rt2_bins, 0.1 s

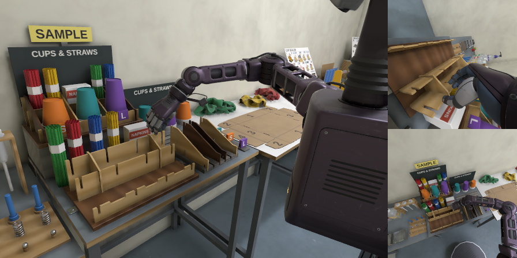R 555 -175 127, 42 -12 -90, 10 99 -8, 27, tips 13 19 105, 17 60 105, 4 58 105, -11 60 103, -23 59 92. Base. Camera 116 448 452, 41 -82 -39, -88 -47 5

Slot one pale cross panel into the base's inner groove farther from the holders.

0 121 111 125 127 128 128 171 128 128 128 128 128 128 127 129 129 128 128 128 128 128 128 128 128 128
